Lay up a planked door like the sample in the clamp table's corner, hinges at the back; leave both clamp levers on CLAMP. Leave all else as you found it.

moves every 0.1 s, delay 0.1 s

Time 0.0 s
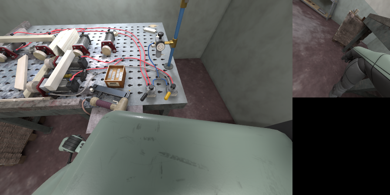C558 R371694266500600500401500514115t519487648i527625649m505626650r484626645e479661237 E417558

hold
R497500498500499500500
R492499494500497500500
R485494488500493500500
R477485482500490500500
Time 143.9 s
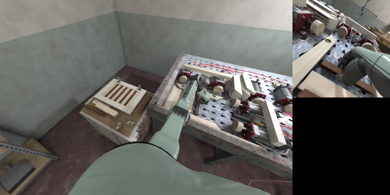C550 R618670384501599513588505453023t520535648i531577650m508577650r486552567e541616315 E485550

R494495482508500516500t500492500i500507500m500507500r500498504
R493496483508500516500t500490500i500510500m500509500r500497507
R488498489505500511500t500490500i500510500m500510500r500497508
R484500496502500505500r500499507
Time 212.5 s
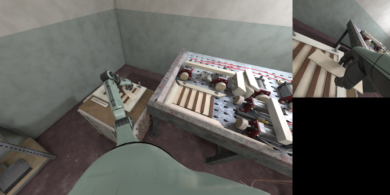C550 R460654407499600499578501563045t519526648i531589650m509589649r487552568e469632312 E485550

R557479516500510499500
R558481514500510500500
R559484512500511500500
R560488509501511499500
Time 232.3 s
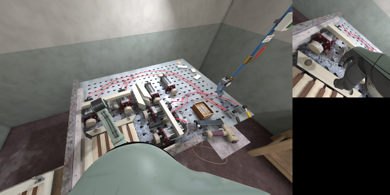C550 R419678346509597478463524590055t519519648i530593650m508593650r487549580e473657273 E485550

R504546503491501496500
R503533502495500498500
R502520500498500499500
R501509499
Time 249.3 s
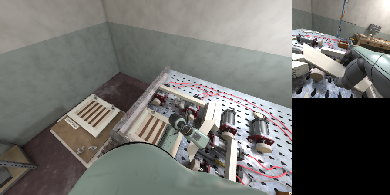C550 R584662299537591518569486429048t520523649i531590650m508590650r487552567e499664246 E485550

B458498553
Rt502527494 B462498548
B469499539
B478499527
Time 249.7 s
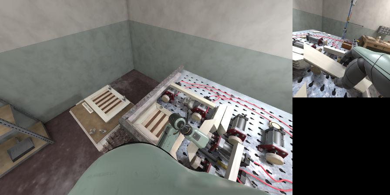C550 R584662300537591518569486429048t520523649i531590650m508590650r487552567e499664248 E485550

R500500501 B489500513
hold
R500500502
hold
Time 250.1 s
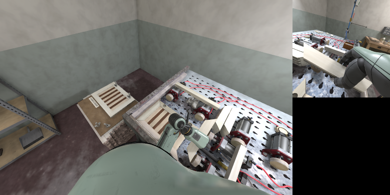C550 R584662299537591518569486429048t520523649i531590650m508590650r487552567e499664249 E485550

R500499499500501500500
hold
hold
hold
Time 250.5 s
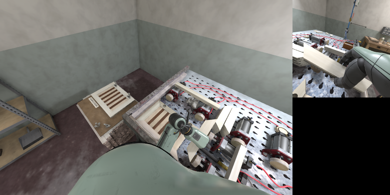C550 R584662299537591518568486428048t520523649i531590650m508590650r487552567e499664250 E485550

R499493500499500499500
R500489500499500498500
R502498503502500499500
R504512505504499502500
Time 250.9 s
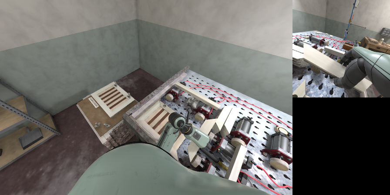C550 R584659300538591517568485428048t520523649i531590650m508590650r487552567e500664250 E485550

R504526504501499509500
R502536502497500515500
R498543499491501516500
R495547497488500513500
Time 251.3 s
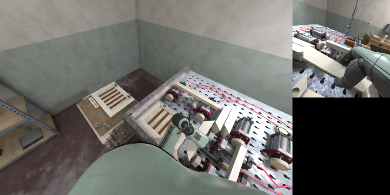C550 R585673301523596516570495429048t520523649i531590650m508590650r487552567e502663252 E485550

R496545497492500509500
R498539497498500506500
R499527498502500504500
R500516499502500502500
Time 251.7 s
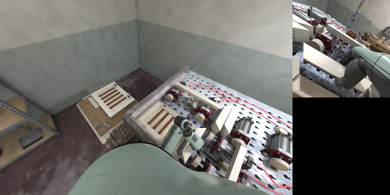C550 R583692299510599507570498429048t520523649i531590650m508590650r487552567e501663250 E485550

R500506499
R500501500501500500500
hold
hold
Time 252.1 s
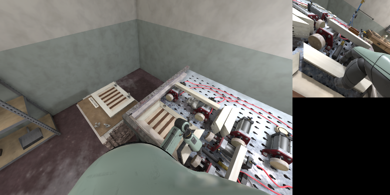C550 R583695299509599509570500429048t520523649i531590650m508590650r487552567e500664250 E485550

hold
R499505500
R499511499
R500515499
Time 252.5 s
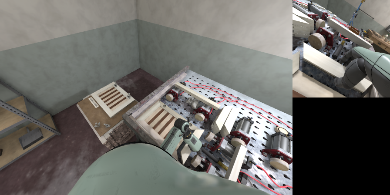C550 R583698299509599509570500429048t520523649i531590650m508590650r487552567e500664249 E485550

R500516499
R500513500
R500509500t501520496i499488498m500490497
R500504500500500501500t500507499i500496499m500497499
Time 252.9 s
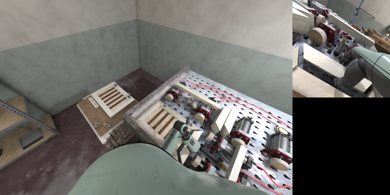C550 R583704299509599509570500429048t520523649i531590650m508590650r487552567e499664248 E485550

R501499499501500502500t500499500i500501500m500501500
R500498500502500502500
R499498501503500503500i500501500m500501500
R502496502507500507500t501500500i500501500
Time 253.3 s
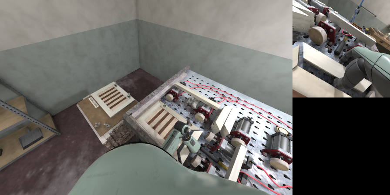C550 R583704299505599511570504429052t520520649i531592650m508592650r487552567e499664248 E485550

R505494504512500511500t500498500i500503500m500503500
R506493505513500513500t500494500i500506500m500506500r500499503
R504493505512500513500t500491500i500508500m500510500r500499506
R498495506508500508500t500491500i500508500m500509500r500499506
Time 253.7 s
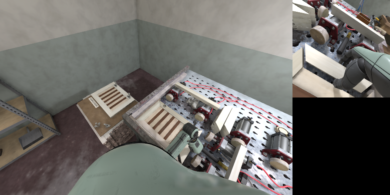C550 R584701302490596527568527432061t520517649i531597650m508597650r487551569e503663250 E485550

R492498505503500503500m500505500r500499507
R489499504r500499506
R490500504r500498505
R492500504i499500499m500499499
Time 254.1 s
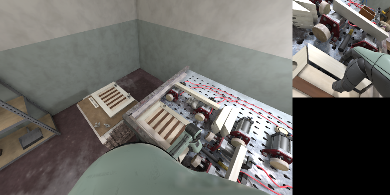C550 R580700304485594532566534433076t520509649i531603650m508604650r487549578e503663250 E485550

R493500503
R495500502
R496499502m500499500
Rm500498500
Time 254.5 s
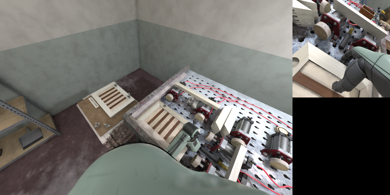C550 R578700305485594532566534433076t520509649i530604649m508605649r487548579e502663250 E485550

Ri500499501
R500500500
hold
Rm500498500
hold
R501498500
R504494499501500499500
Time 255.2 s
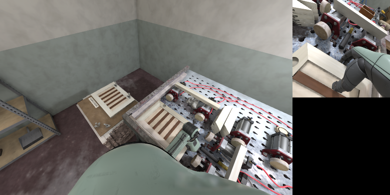C550 R578700306485594532566534433075t520509649i530603650m508603650r487548579e503663250 E485550

R505484499501501497500
R502471499502502494500m500500501
R496464502504504492500m500501500
R490464507506505491500
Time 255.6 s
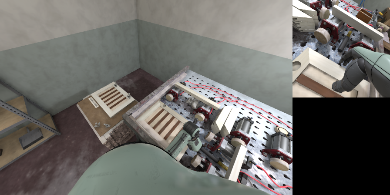C550 R579690305492593535567531432075t520509649i530603650m508602650r487548579e502663250 E485550

R482473512508506490500
R472489513509508489500
R465499511508509488500
R461501505505508491500
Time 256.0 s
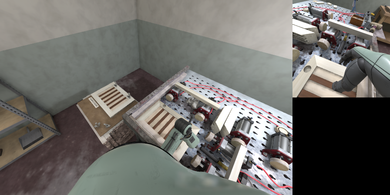C550 R572681310509589544565529429075t520509649i530603650m508603650r487548579e497664245 E485550

R462501499501506494500
R472501497
R483501498499501500500
hold
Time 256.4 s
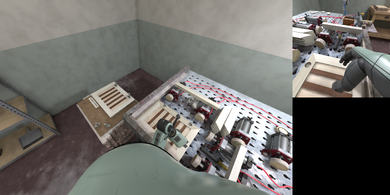C550 R557681311523586545561524424075t520509649i530603650m508603650r487548579e491664235 E485550

R498500500
hold
hold
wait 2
R500501500
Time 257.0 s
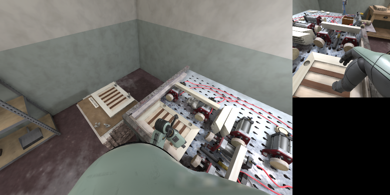C550 R556681311522587545560524424075t520509649i530603650m508603650r487548579e491664235 E485550

hold
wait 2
Rt500499500i500501500m500499500
Rt500495501i498507501m499487497
Rt500487500i494515500m498461476
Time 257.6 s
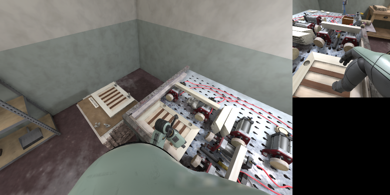C550 R556682311522587545560524424076t520507649i530606651m508599649r487548579e491664235 E485550

Rt500482499i493517499m499454454
Rt500484498i493512498m501469452
Ri495506498
Rm501497489
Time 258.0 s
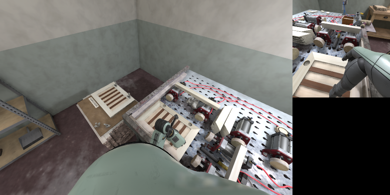C550 R556682311522587545560524424082t520488648i521624649m508553597r487548579e491664235 E485550

Rm500499493
Rm500500495
R497500502500498500500t500508501i500497501
R491501506499495500500t500512501i500493501
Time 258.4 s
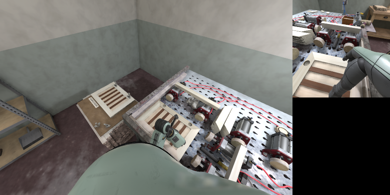C550 R555682311522587545561524425080t520489648i520624649m508552590r487548579e491664235 E485550

R480501513498489501500t500513501i500491501
R468501521497481501500t499511500i499490500
R460501527496475501500t499511500i499491500
R455501530495473501500t500511500i500490500
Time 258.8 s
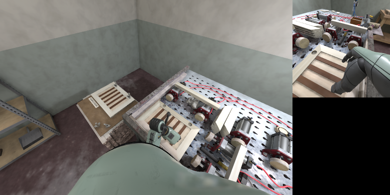C550 R544682318512588545576522438060t519504649i520612650m508552590r487548579e492664234 E485550

R452501532495472501500t500511500i500490500
R451502532495471501500t500511500i500490500
R449502530496472500500t500510500i500490500
R445501527496473500500t500509500i500489500
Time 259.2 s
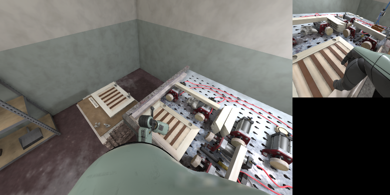C550 R520683333492592538596517478037t519519649i519598650m508552590r487548579e494664237 E485550

R443501524495474500500t500508500i500489500
R441502522495476499500t500501500i500497500
R441502521496477498500t501512498i501487498m500500497r500501498
R440501520496477498500t501500500i500498500m500501500r500500501
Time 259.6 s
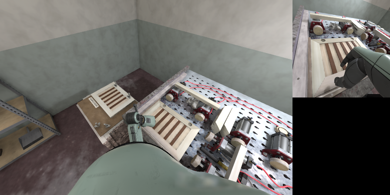C550 R494684343484595526598513513024t519527648i520587650m508552589r487548579e493664245 E485550

R440501518496478498500t500502500i500497500m500500501r500500501
R439501516497479498500t499496501i499502501
R438501514497481498500
R438501512497482497500t500499500
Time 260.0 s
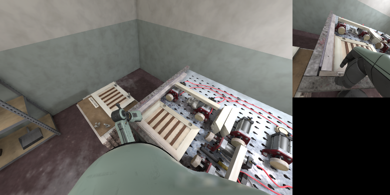C550 R467684350482597515590510542023t519527649i519586650m508552590r487548580e487663256 E485550

R437502509497483497500
R436502506497484497500
R437502504498486497500
R437503501498487496500
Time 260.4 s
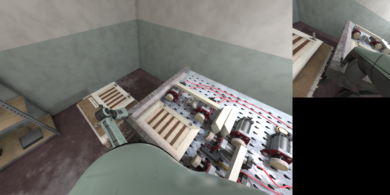C550 R439686353486599507578507562023t519527649i519586650m508552590r487548580e476660265 E485550

R438508497498489496500
R439516493498491496500
R440520491498492496500
R441521491499493496500
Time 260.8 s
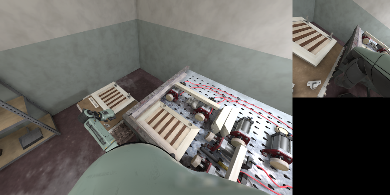C550 R412692350493600502569503572023t519527649i519586650m508552590r487548580e462655270 E485550

R444520491499493497500
R448519492499493497500
R458515493499495498500
R471510495499497499500
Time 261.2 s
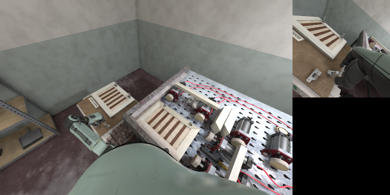C550 R390700347500600500562500579023t519527649i519586650m508552590r487548580e447647273 E485550

R485505498500498500500
R495502500
hold
hold
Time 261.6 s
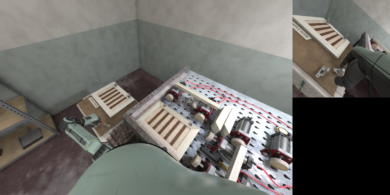C550 R386701346500600500560500580023t519527649i519586650m508552590r487548580e444645274 E485550

R500500500500500500500
hold
hold
hold
R496504504
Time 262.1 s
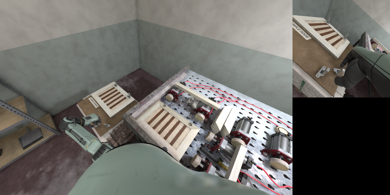C550 R386701346500600500560500580023t519527649i519586650m508552590r487548580e444645274 E485550

R491510508
R487516511
R485519512
R489520509
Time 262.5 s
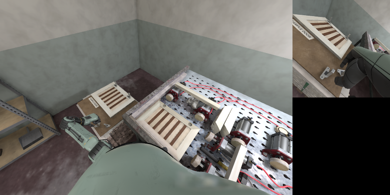C550 R381708351500600500560500580023t519527649i519586650m508552590r487548580e437639278 E485550

R494519505t500501500i500498500
R497517503t500504500i501494500
R499514501t500505500
R500509500t500504500i501494500
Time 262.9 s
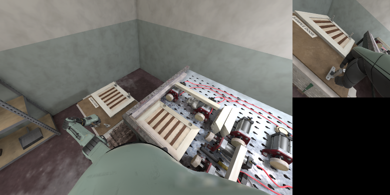C550 R379716352500600500561500580018t520530649i520581650m508552590r487548580e433634281 E485550

Rt500504500
Rt500499500
R500499500500501500500t500504499i500494499m500500499r500500499
Rt500501500i500497500m500501500r499500500
